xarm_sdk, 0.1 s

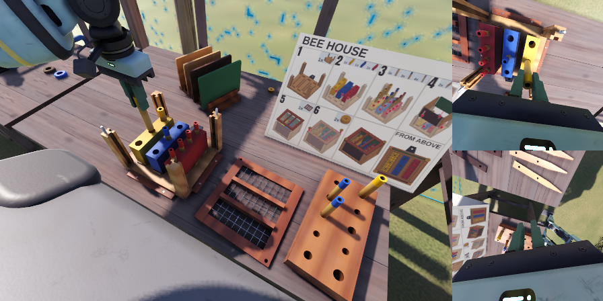R 440 -365 302, 0 0 -100, -86 -51 0, 14. L 426 401 183, 0 0 -100, -1 100 0, 17. Base. Head 29 52. Camera 188 36 485, 55 30 -78, 48 -88 0
right.set_servo_cartesian([440.3, -365.4, 301.7, 179.9, 0.2, -59.6])
right.set_gripper_position(110)
left.set_servo_cartesian([425.8, 401.4, 183.4, 179.9, 0.1, -179.4])
left.set_gripper_position(130)
base.move(0.0, 0.0, 0.0)
head.move(28.7, 51.5)

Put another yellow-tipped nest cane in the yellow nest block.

right.set_servo_cartesian([440.1, -365.2, 301.5, 179.9, 0.2, -59.6])
left.set_servo_cartesian([425.1, 402.1, 177.2, 180.0, 0.1, -179.4])
left.set_gripper_position(0)
base.move(0.1, 0.0, 0.0)
